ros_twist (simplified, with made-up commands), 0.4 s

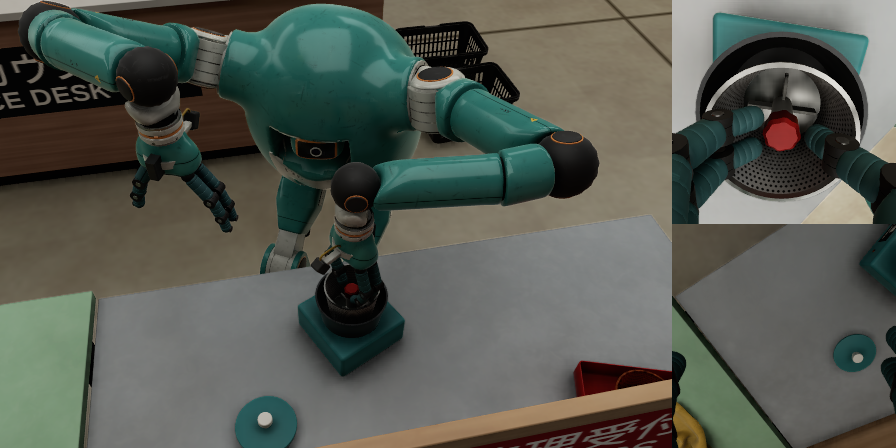R 493 -92 1030, 0 0 -100, 0 100 0, 126, tips 0 -75 146, 12 74 147, -12 74 147. L 439 159 855, 0 -1 -100, -55 -83 0, 27, tips 0 22 145, 12 -21 146, -12 -22 147. Base. Camera 1041 297 1696, -65 -18 -74, -26 96 0

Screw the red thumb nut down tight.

right_twist: {linear: {x: 0.000, y: 0.000, z: 0.000}, angular: {x: 0.00, y: 0.00, z: 0.00}}
right_gripper: {position: 0.126}
right_thumb: {thumb_x: 0.000, thumb_y: 0.000, thumb_z: 0.000}
right_index: {index_x: 0.000, index_y: 0.000, index_z: 0.000}
right_middle: {middle_x: 0.000, middle_y: 0.000, middle_z: 0.000}
left_twist: {linear: {x: 0.005, y: 0.001, z: 0.000}, angular: {x: -0.03, y: -0.01, z: 2.04}}
left_gripper: {position: 0.027}
left_thumb: {thumb_x: 0.000, thumb_y: 0.000, thumb_z: 0.000}
left_index: {index_x: 0.000, index_y: 0.000, index_z: 0.000}
left_middle: {middle_x: 0.000, middle_y: 0.000, middle_z: 0.000}
cmd_vel: {linear: {x: 0.000, y: 0.000}, angular: {z: 0.000}}
